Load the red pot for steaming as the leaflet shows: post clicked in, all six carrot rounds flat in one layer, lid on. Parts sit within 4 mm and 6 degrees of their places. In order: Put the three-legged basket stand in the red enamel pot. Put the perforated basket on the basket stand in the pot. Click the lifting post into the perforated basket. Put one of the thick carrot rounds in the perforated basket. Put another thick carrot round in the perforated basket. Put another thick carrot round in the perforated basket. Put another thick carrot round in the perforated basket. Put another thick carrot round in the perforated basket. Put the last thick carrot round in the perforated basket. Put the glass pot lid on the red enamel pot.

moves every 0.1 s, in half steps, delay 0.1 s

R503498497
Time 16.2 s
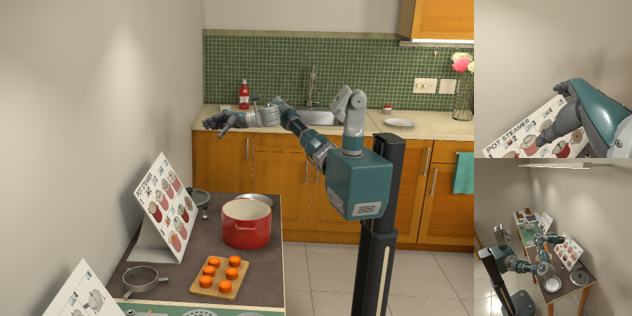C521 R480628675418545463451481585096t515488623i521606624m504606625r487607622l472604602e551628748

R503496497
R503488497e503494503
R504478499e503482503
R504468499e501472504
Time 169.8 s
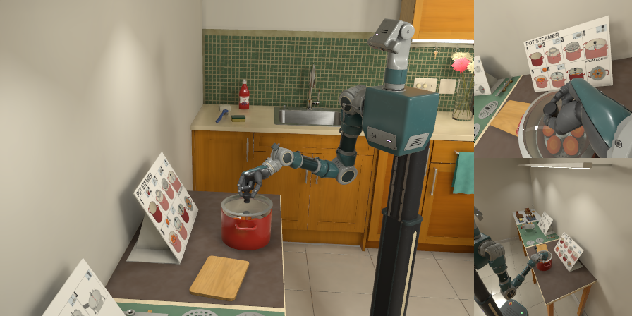C521 R513685651480560422403500525015t515526624i515568625m507545562r490543556l478541551e619685714

R504498501
R504502501499500502500
R504506499500500506500
R504508499501500506500
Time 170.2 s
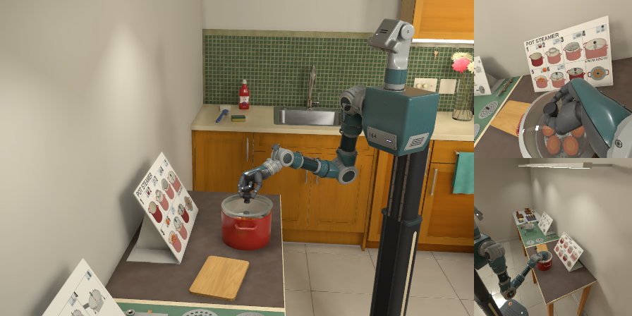C521 R513686651479559422403498525015t515526624i515568625m507545562r490543556l478541551e620685715

R504512499501500504500
R504514501
R504512501
R504506499
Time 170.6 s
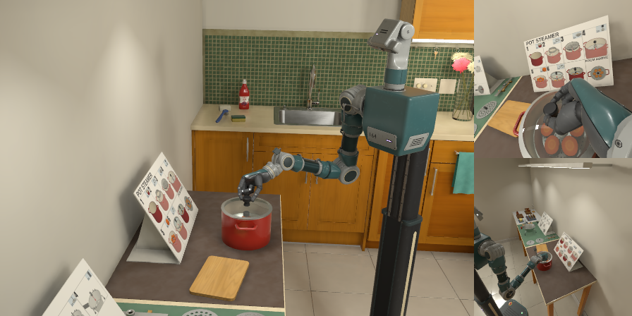C521 R513689651478559422403497525015t515526624i515568625m507545562r490543556l478541551e622685715

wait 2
R502500500t503530489i506468487
Rt501511497i502489497
Rt500499500i500501500
Rt500499500i500501500
Rt500499500i500502500
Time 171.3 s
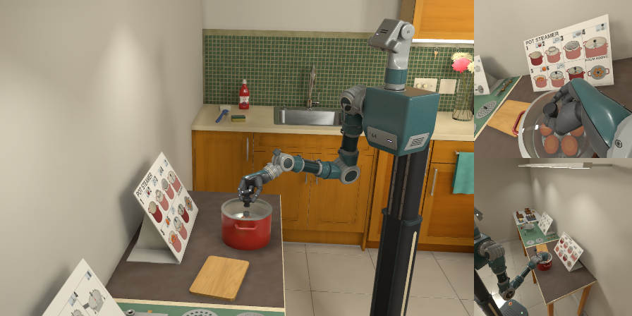C521 R513690651478559422403496524019t516524624i515570625m507545562r490543556l478541551e622685715

Rt500499500i500502500
Rt500494500i500505500m500499502r500499501l500499501
Rt500489500i500510500m500499506r500499502l500499504
Rt499492500i500507500m500498507r500498506l500499503
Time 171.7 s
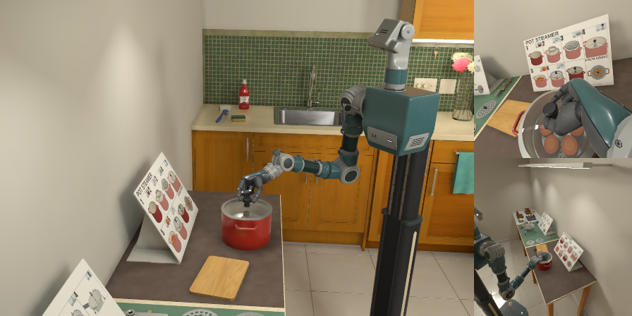C521 R513690651478559422403496525026t515518624i515575625m507544565r490542557l478541552e622685715

Rt500496500i501503500m500499507r500499504l501499506
Rt500501500m500500506r500498506
R504492501t500501500i500499500r500499505l501499504
R505482503r500499503l500500502
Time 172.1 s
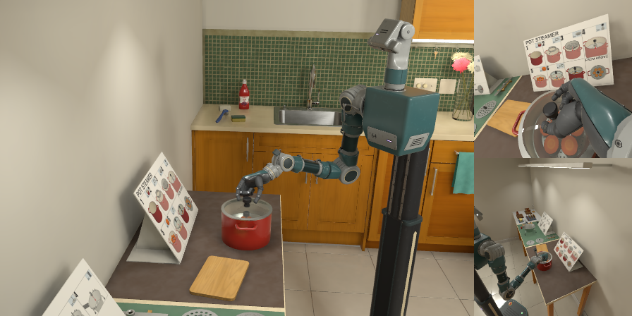C521 R513689651478559422403496525031t515515624i515578625m507543573r490540565l479539559e622685715

R504468509r500500502l500500501
R506454515m500500501
R509440527
R511434536
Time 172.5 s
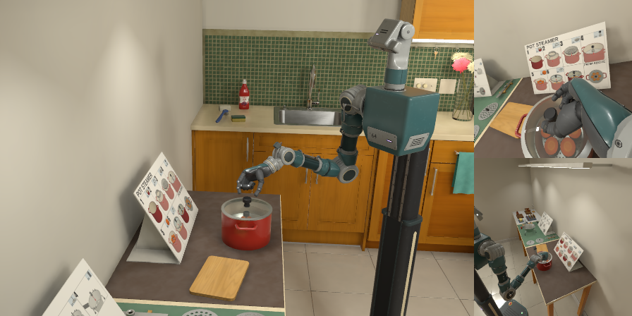C521 R514680655478559422403496525031t515515624i515578625m507543574r490540566l479539559e620684718

R515432544
R516434545
R515444542
R512456532
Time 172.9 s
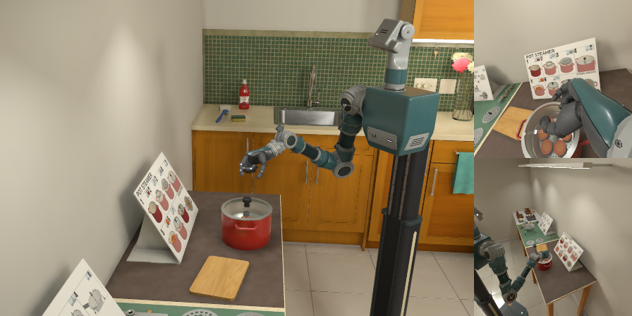C521 R517666666478559422403496525031t515515624i515578625m507543574r490540566l479539559e618681726

R507470521
R505480511
hold
hold
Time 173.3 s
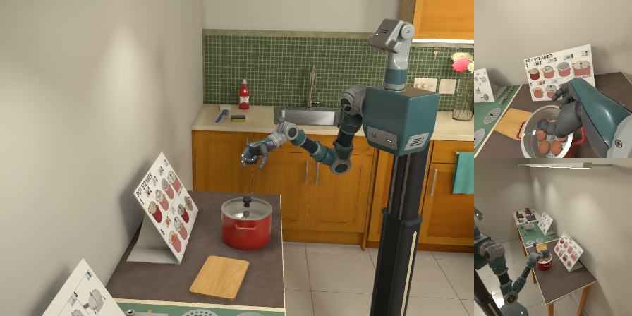C521 R518662668478559422403496525031t515515624i515578625m507543574r490540566l479539559e617679729

hold
hold
hold
hold
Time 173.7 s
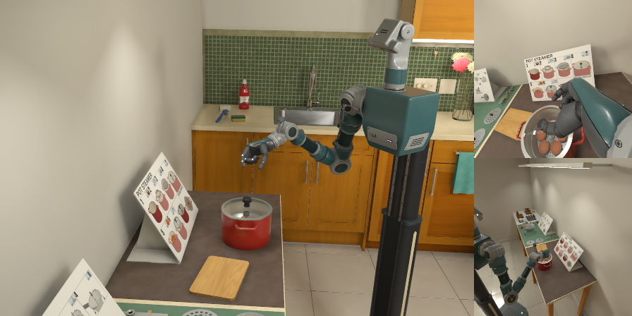C521 R518662668478559422403496525031t515515624i515578625m507543574r490540566l479539559e617679729

R501500498
hold
hold
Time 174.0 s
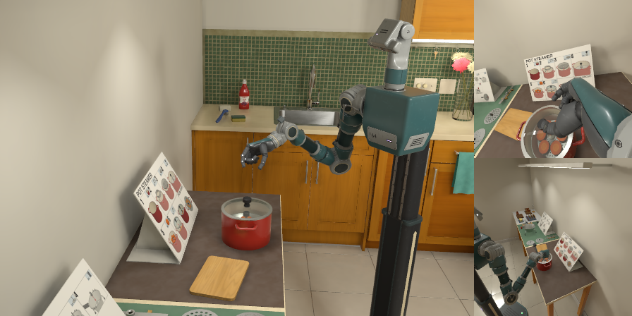C521 R518662668478559422403496525031t515515624i515578625m507543574r490540566l479539559e617680729

R502500500
done
